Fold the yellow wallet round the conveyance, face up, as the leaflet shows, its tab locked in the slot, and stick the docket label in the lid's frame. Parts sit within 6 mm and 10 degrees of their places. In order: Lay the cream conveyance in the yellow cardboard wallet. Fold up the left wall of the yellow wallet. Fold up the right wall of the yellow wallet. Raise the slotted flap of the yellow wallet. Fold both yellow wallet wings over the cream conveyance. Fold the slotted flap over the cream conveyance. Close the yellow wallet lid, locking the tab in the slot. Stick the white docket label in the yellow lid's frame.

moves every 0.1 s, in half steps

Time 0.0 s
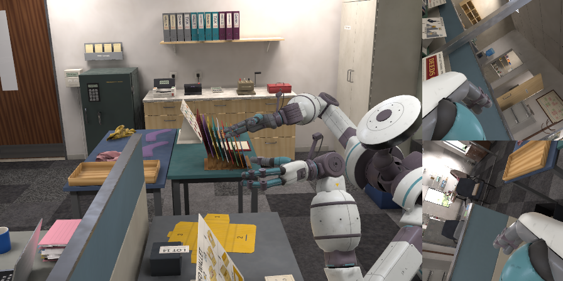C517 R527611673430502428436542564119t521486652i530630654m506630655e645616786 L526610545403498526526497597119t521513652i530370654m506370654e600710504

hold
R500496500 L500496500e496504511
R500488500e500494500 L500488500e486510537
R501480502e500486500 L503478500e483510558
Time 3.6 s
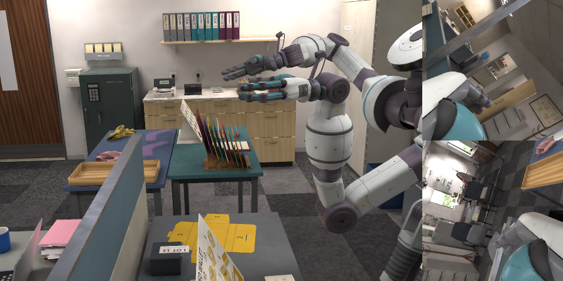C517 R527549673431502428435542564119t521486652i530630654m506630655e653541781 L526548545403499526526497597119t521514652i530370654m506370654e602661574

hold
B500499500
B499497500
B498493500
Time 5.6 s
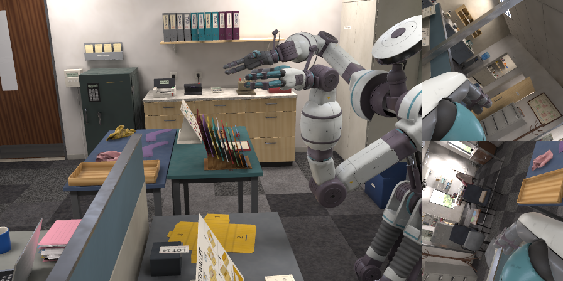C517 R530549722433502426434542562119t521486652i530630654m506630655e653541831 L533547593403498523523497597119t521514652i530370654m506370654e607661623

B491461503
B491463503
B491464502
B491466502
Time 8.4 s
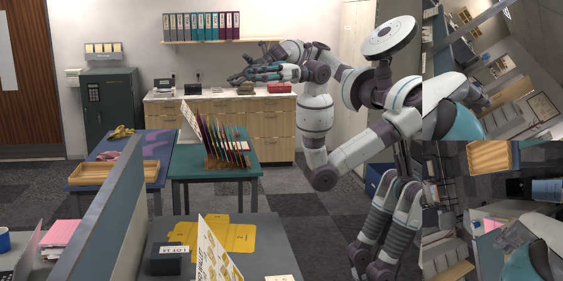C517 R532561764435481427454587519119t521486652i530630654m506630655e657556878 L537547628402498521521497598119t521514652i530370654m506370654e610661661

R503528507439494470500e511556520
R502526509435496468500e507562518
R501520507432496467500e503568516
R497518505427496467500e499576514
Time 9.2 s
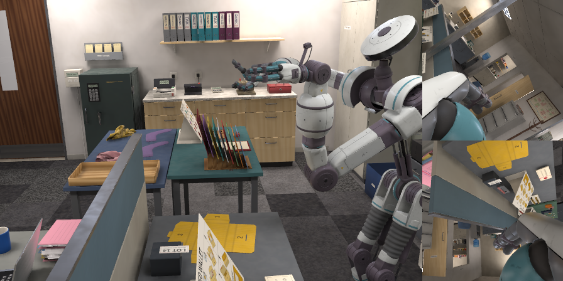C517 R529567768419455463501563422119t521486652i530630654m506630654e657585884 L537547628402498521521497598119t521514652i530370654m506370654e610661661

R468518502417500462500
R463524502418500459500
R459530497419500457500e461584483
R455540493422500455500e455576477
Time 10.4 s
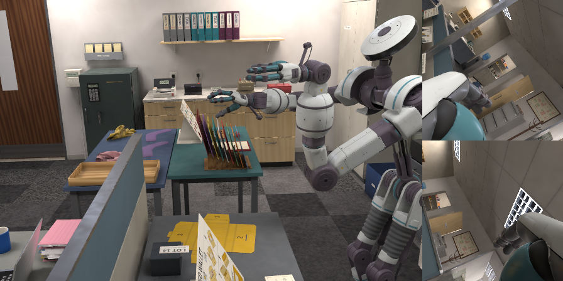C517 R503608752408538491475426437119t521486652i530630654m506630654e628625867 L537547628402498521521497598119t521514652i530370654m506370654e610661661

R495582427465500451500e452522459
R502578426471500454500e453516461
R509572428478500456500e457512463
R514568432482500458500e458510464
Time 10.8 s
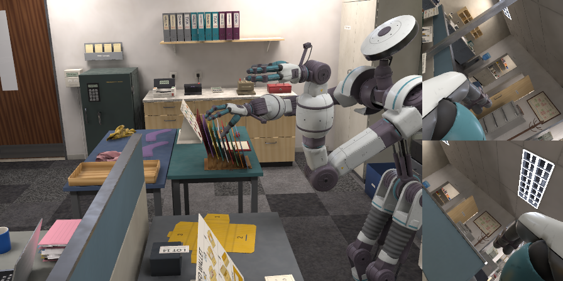C517 R505626736426564481450428452119t521486652i530630654m506630654e618630858 L537547628402498521521497598119t521514652i530370654m506370654e611661661

R516556438485500463500e462504466
R519554444488500466500e466502471
R518544449490500472500e471500474
R517540458493500475500e475500476
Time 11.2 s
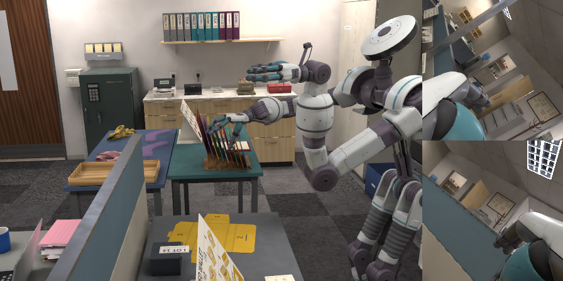C517 R509637725441577475435436458119t521486652i530630654m506630654e611631851 L537547628402498521521497598119t521514652i530370654m506370654e610661661

R516528466496498480500
R515522475497498484500
R510516484498500488500
R505506491
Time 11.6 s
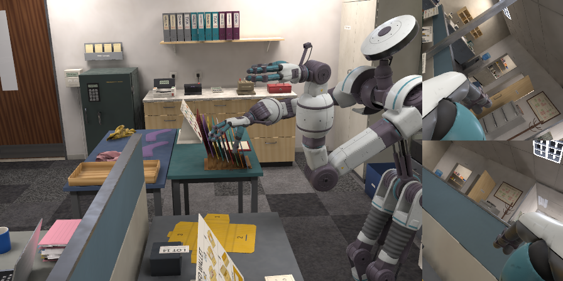C517 R512642719451583473428444459119t521486652i530630654m506630654e608631848 L537547628402498521521497598119t521514652i530370654m506370654e611661661

hold
R500500500
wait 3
Li498500500m500512500
Li495500500m500542491
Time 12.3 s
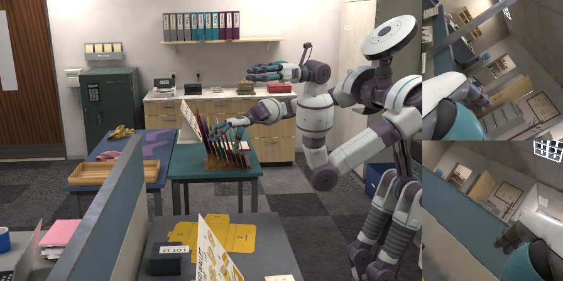C517 R512642719451583473428444459119t521486652i530630654m506630654e607631847 L537547628402498521521497598119t521514652i529370654m506377654e611661661

Li493500499m501567464
Li494500499m502559446
Lm501532455
Lm501508474
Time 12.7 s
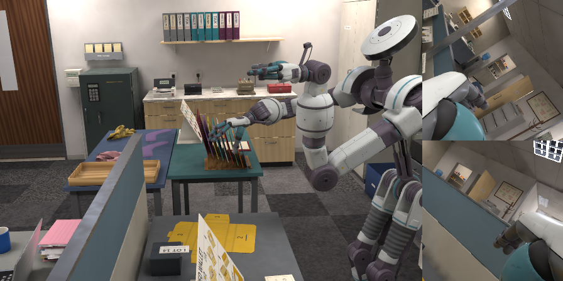C517 R512642719451583473428444459119t521486652i530630654m506630654e607631847 L537547628402498521521497598086t521514652i522371653m508445601e611661661

Lm501502489
hold
hold
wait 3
Rm500499500
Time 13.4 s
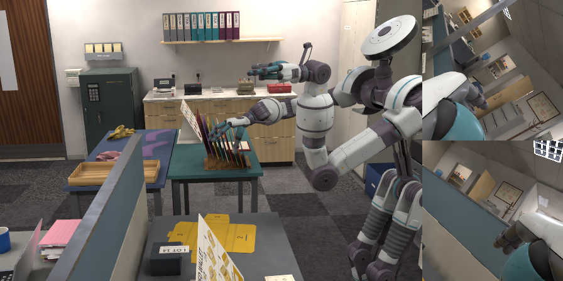C517 R512642719451583473428444459119t521486652i530630654m506630654e607631847 L537547628402498521521497598085t521514652i522371653m508446593e611661661

Ri498500500m500485501
Ri495500500m500448485
Ri493500499m502430456
Ri494500499m503445446
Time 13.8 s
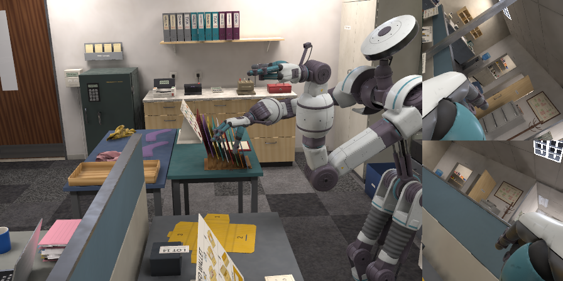C517 R512642719451583473428444459091t521486652i524629653m507566626e607631847 L537547628402498521521497598085t521514652i522371653m508446593e611661661

Rm502476459
hold
Rm500498492
Rm500500494
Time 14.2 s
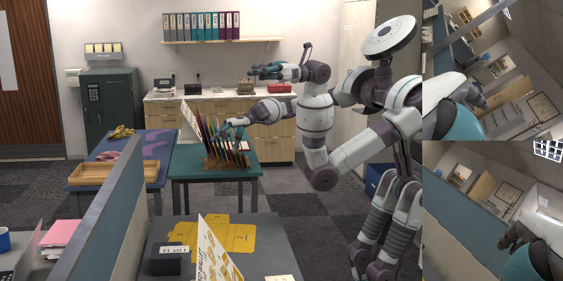C517 R512642719451583473428444459085t521486652i522629653m508554596e607631847 L537547628402498521521497598085t521514652i522371653m508446593e611661661

hold
hold
hold
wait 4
R494504492 L487512500492504499500e512514457
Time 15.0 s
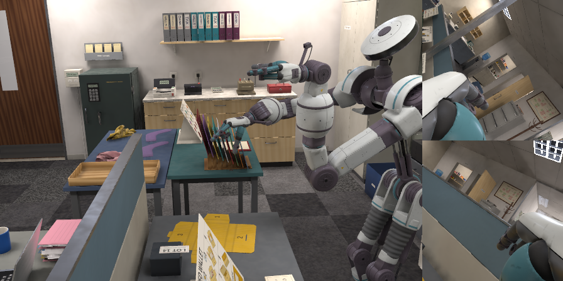C517 R512642719451583473428444459085t521486652i522629653m508554593e607631847 L537547628402498522522497598085t521514652i522371653m508446593e611661661

R485510484 L473524499483508495500e525526410
R478518476 L461538490477512493500e540530375
R476516470 L456540490471514493500e550522362
R476520470 L454552491470516491500e553522382
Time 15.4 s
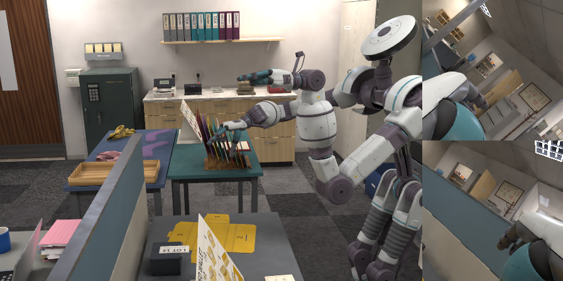C517 R508646714452583473428444459085t521486652i522629653m508554593e604634843 L528556627404508528529514595085t521514652i522371653m508446593e618666638

R476520473 L452554495470518491500e549520414
R475522476 L452558498468518492500e545518432
R475524476 L450562499467516491500e545516438
R475528476 L451570496467516491500e545512438
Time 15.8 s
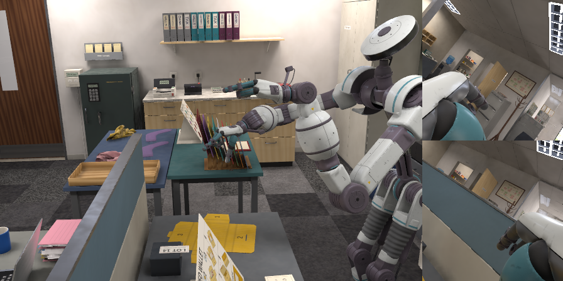C517 R502651708452583472428444459085t521486652i522629653m508554593e600638836 L518569628409523536542533585085t521514652i522371653m508446593e628670622

R476524473 L451570493468516492500e545508438
R479528474 L451576493470516491500
R478528476e489512473 L451580496470516491500
R478530479e490512475 L450586499468516492500
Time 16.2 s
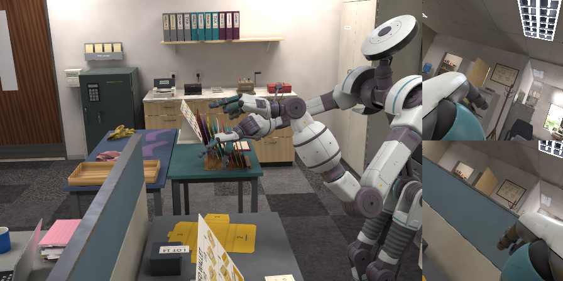C517 R497656703452583473428444459085t521486652i522629653m508554593e598641830 L508586627416537539553548570085t521514652i522371653m508446593e636671610

R477528478e490516472 L452588498468516492500
R480532478e491520474 L451594496470516491500
R481528477e491518474 L451594496470516491500
R481530477e493518472 L452598498470516491500
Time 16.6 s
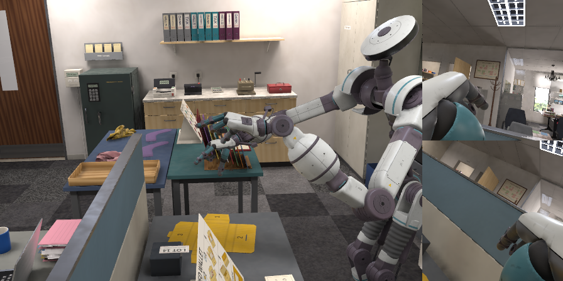C517 R493663698452583473428444459085t521486652i522629653m508554593e596644824 L497607627423551538563558551085t521514652i522371653m508446593e642668599

R480530478e494516471 L455598498471516493500
R481534480 L455600498472514491500
R482534481 L456602497472514491500
R482536481 L456602500474514493500
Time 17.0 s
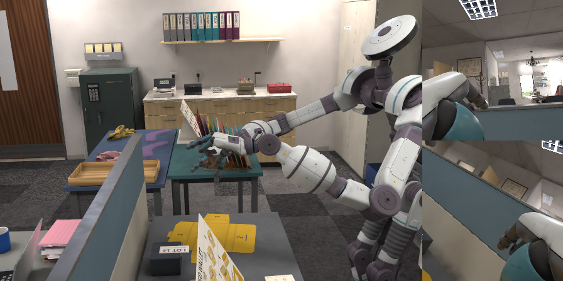C517 R489670694452583473428444459085t521486652i522629653m508554593e594648818 L488629626430563533571563531085t521514652i522371653m508446593e645664592

R482534481 L458600498474514493500
R481532480 L459602500474514493500
R481532482 L460602499474512493500
R484534480 L462604500477512493500
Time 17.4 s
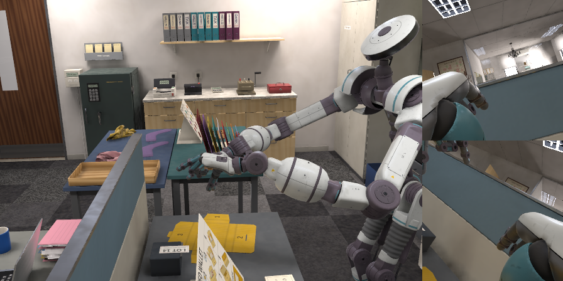C517 R484677689452583472428444459085t521486652i522629653m508554593e593651812 L480651626436572527576563512085t521514652i522371653m508446593e643658589

R485536481 L462604500477512493500
R483534483e495512475 L463604499477512493500e472466497
R483534483 L463602499477510493500e467466501
R483534483 L464600501477510493500e464466509
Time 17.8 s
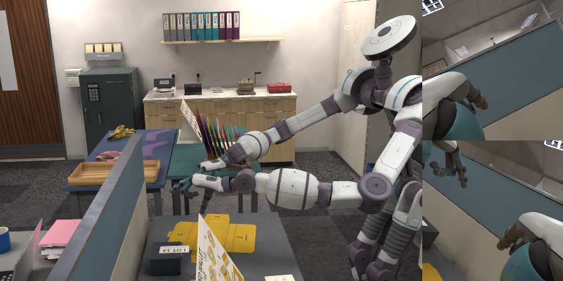C517 R481683686451583473428444459085t521486652i522629653m508554593e593654806 L473671626441578520579561497085t521514652i522371653m508446593e637652589

R486534483 L467598504479510494500
R487528487 L472582500483508495500
R490524490 L479568499486506496500
R495512494 L489538499490504498500
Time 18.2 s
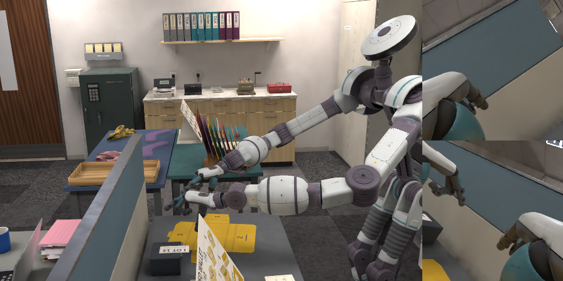C517 R478691683452583473428444459085t521486652i522629653m508554593e593657801 L467690625445583512581556483085t521514652i522371653m508446593e629646593

R497502497 L496510501
hold
hold
hold
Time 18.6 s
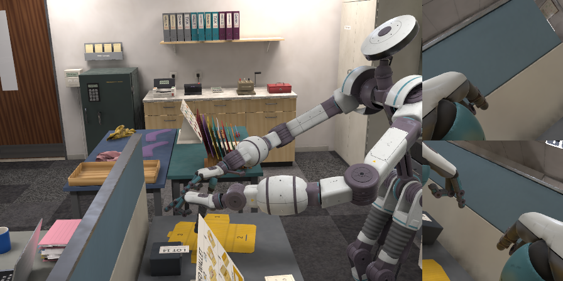C517 R478691683451583472428444459085t521486652i522629653m508554593e593658800 L467691625445583512581556482085t521514652i522371653m508446593e628645593

R500500500
hold
hold
hold
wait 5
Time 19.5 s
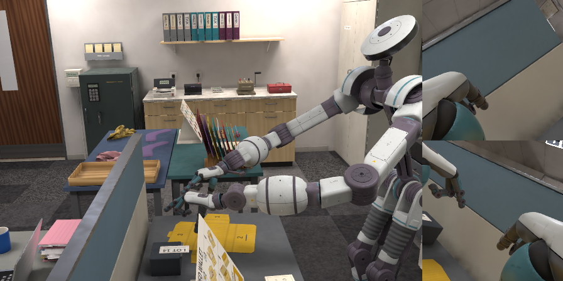C517 R478691683451583472428444459085t521486652i522629653m508554593e593658800 L467691625445583512581556482085t521514652i522371653m508446593e628645593

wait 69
R487520503 L487522506500500497500
R472542507502500499500 L474544513
R461560509 L464558516497502497500e456496551
R458560511502500496500 L460562517497500497500e457516571
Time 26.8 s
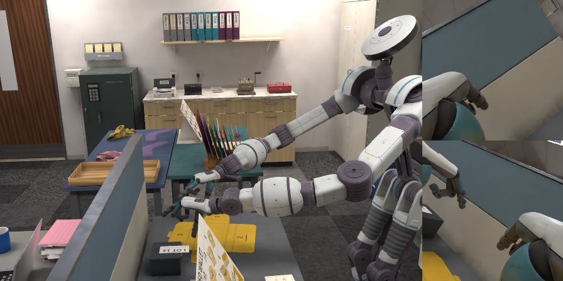C517 R473698684452583473427445459085t521486652i522629653m508554593e592659797 L463698628447584512582555482085t521514652i522371653m508446593e622644599

R465556508 L461558516500500497500
R471548508502502499500 L470556514500500497500
R484544505 L482546510
R496532501 L492536506
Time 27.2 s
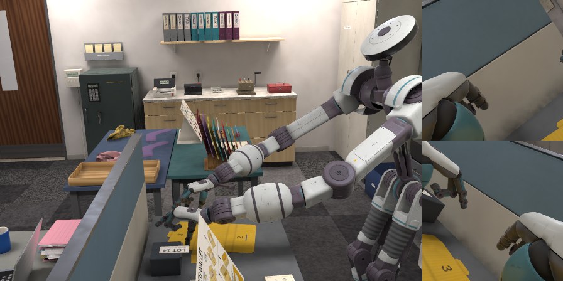C517 R467708685454585474426447459085t521486652i522629653m508554593e591660790 L457709631448585513583553482085t521514652i522371653m508446593e615650617

R501524502 L497526500
R502518499500500500500 L500522500
R502512499 L500514500
R500506500 L498506501
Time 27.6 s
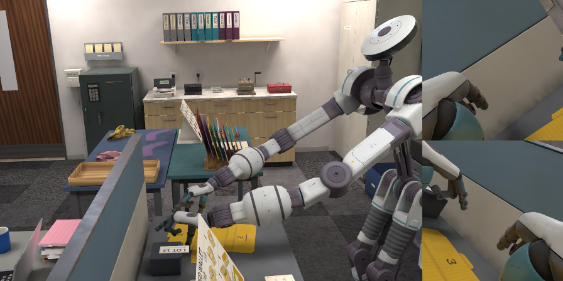C517 R467713685454585474426447459085t521486652i522629653m508554593e592662789 L456714631448585512583553482085t521514652i522371653m508446593e613652622

hold
hold
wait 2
Rt501499500
hold
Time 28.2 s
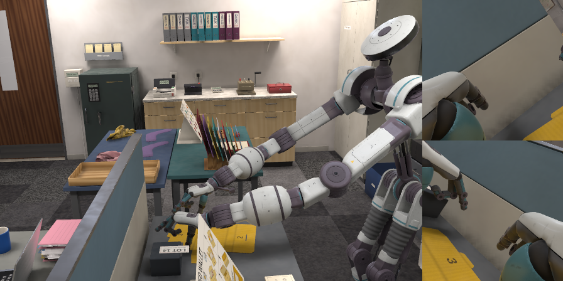C517 R467713685454585474426447459084t521487652i522629653m508554593e592661789 L456714631448585512583553482085t521514652i522371653m508446593e613652623

hold
Rt501498499
hold
L500500500
hold
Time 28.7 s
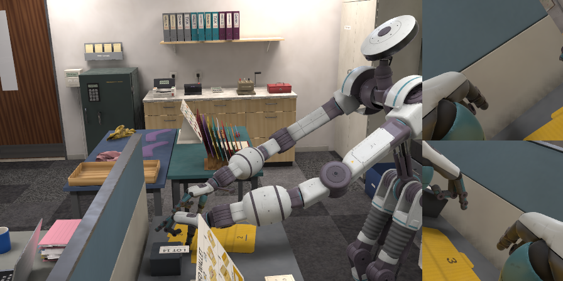C517 R467713685454585474426447459085t522487652i522629653m508554593e592662789 L456714631448585512583553482085t521514652i522371653m508446593e613652622

Rt501497499
hold
hold
Rt500498499
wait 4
Rt500497498
Rt500496497
hold
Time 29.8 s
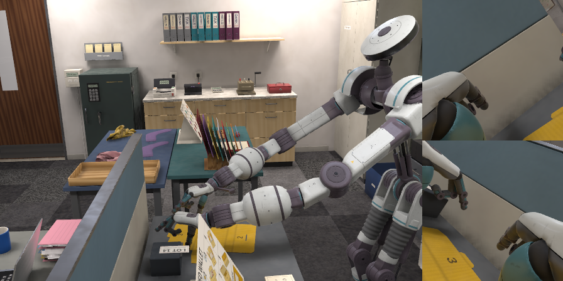C517 R467713685454585474426447459088t522484650i522629653m508554593e592662789 L456714631448585512583553482085t521514652i522371653m508446593e613652622

Rt499495498
L500504500
L500508500
Rt499499500 L501508502
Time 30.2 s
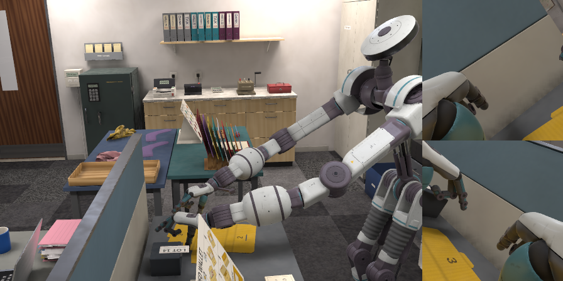C517 R467713685453585474426447459092t521480648i522629653m508554593e593662789 L456715631448585512583553482085t521514652i522371653m508446593e613652623

Rt500501500
hold
hold
Rt500499500 Lt501501500
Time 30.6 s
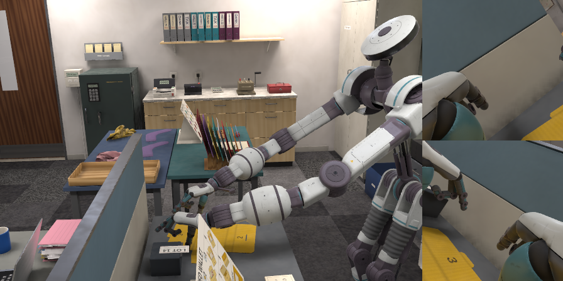C517 R467713685454585474426447459091t521481648i522629653m508554593e593662789 L456715631449585512583553481085t521513652i522371653m508446593e613652623

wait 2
Rt499500500
Rt499500500
Rt500501500
Rt500500501
Rt501500500 Lt502502499
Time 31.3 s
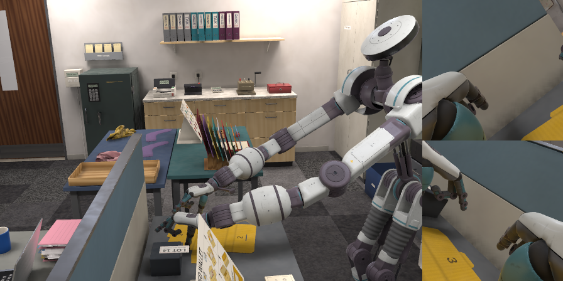C517 R467713685454585474426447459091t521480648i522629653m508554593e592662789 L456715631449585512583553481084t521513652i522371653m508446593e613652623

Rt501500500
Rt500501500
Rt500499500 L500504500
hold
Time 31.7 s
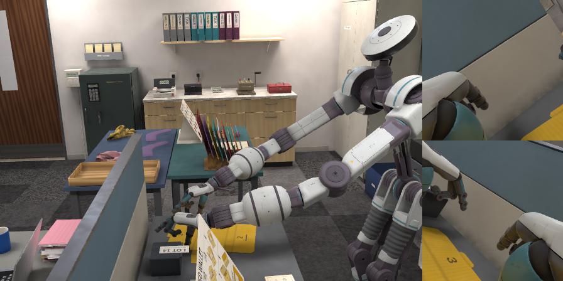C517 R467713685454585474426447459092t521480649i522629653m508554593e592662789 L456715631448585512583553481085t522514652i522371653m508446593e613652623

hold
Rt500501500 Lt500502499
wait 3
Lt500502498
Lt499504498
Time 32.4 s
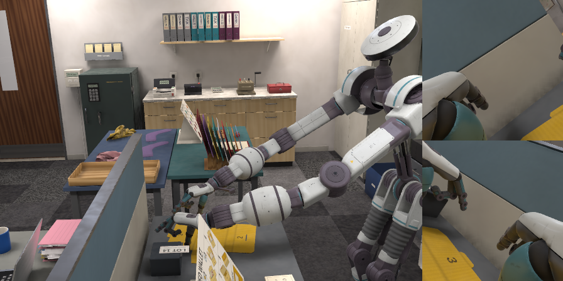C517 R467713685454585474426447459091t521480648i522629653m508554593e592662789 L456715631448585512583553482086t522515651i522371653m508446593e613652623

Lt499505498
Lt499503499
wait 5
Lt499501499
hold
hold
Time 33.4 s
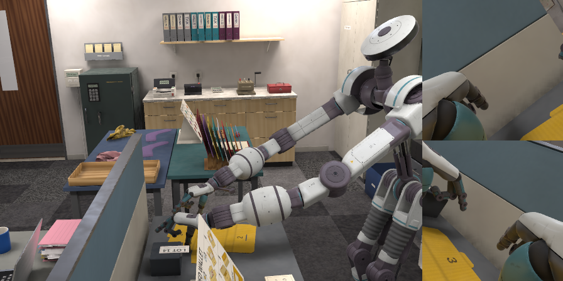C517 R467713685454585474426447459091t521480648i522629653m508554593e592662789 L456715631448585512583553482089t521518649i522371653m508446593e613652623

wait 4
Rt499501500
hold
Rt499500500
Rt500499500
Rt500498500
Rt500499500
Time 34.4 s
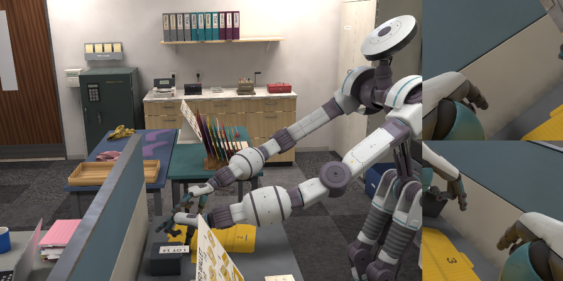C517 R467713685454585474426447459092t520480648i522629653m508554593e592662789 L456715631448585512583553482089t521518649i522371653m508446593e613652623

Rt499500500
Rt500501500
hold
Rt500499499
Rt500499500
hold
Rt501501500
Rt501502500 Lt501500500
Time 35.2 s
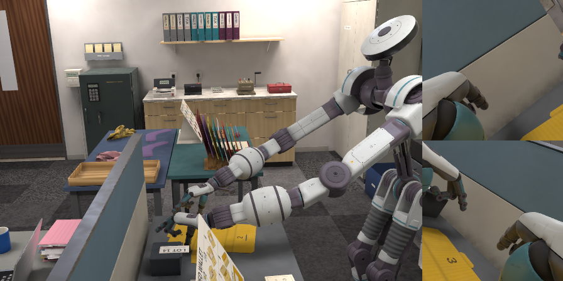C517 R467713685454585474426447459092t520480648i522629653m508554593e592662789 L456715631448585512583553482089t521518649i522371653m508446593e613652623

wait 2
Rt500497499
Rt501500500
Rt500497500
Rt500498500
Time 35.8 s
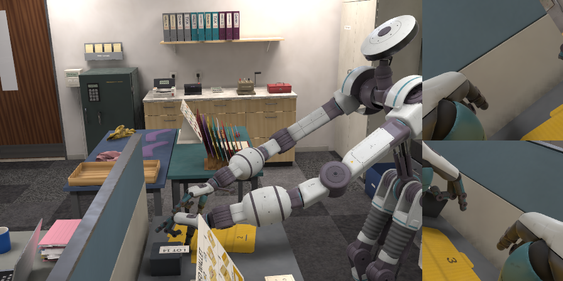C517 R467713685454585474426447459091t521480648i522629653m508554593e593662789 L456715631448585512583553482089t521518649i522371653m508446593e613652623

Rt500501500
Rt501502500
hold
Rt500499500
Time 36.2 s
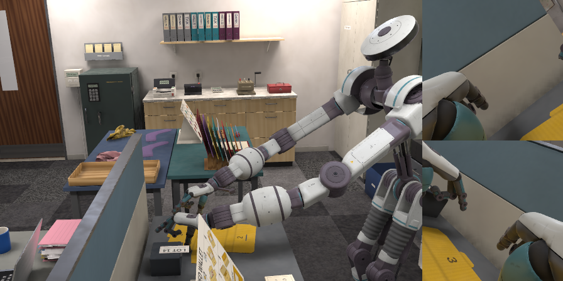C517 R467713685454585474426447459091t521481648i522629653m508554593e592662789 L456715631448585512583553482089t521518649i522371653m508446593e613652623

Rt500497500
hold
Rt501500500
Rt501501500
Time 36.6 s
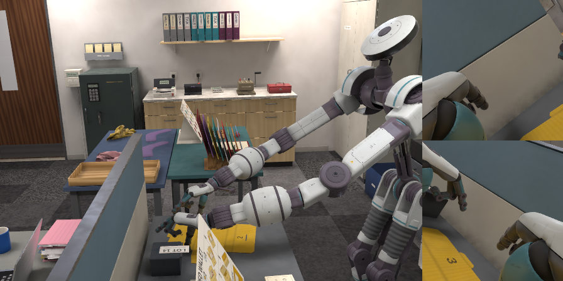C517 R467713685454585474426447459092t521480649i522629653m508554593e592662789 L456715631448585512583553482089t521518649i522371653m508446593e613652623

Rt501502500
Rt500498499
hold
hold
Rt500499500
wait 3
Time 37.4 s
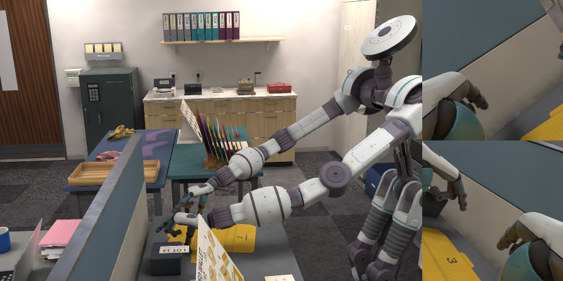C517 R467713685454585474426447459092t521480648i522629653m508554593e592662789 L456715631448585512583553482089t521518649i522371653m508446593e613652623

hold
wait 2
R503504497 L504500499
R507504497 L510500497
R514506491498498501500 L522500492500498500500t500501500
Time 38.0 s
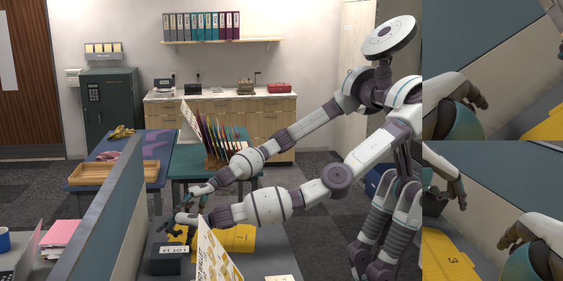C517 R468713685454585474426447459091t519481649i522629653m508554593e592662789 L458715631448585511583553482089t521518649i522371653m508446593e615653621

R520506489498496501500t502498499e506504508 L532500492500496500500
R520506489498496501500t503498499 L535502492500496500500t500499501
R514506491498496501500t504498499 L529502497t500497502
R511504494t503498499 L524504498502498499500
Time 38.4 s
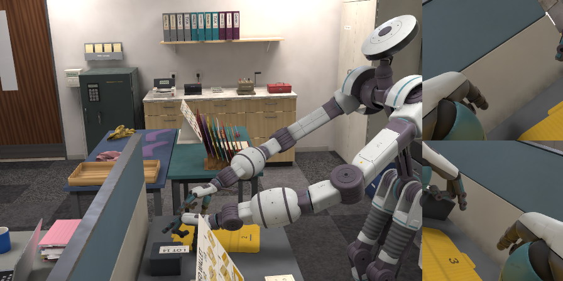C517 R472713683455585473427447456092t520480648i522629653m508554593e593661791 L464715629448585510583553484085t521514651i522371653m508446593e621651608

R510504497498498501500t504499500 L523504500502496499500e528518474
R512504496498496501500t503499500 L524504498t500503499e536540487
R516504492 L533504496501496502500t501505498e550562495
R522504490498494501500 L547504488501492502500t501506497e568582499
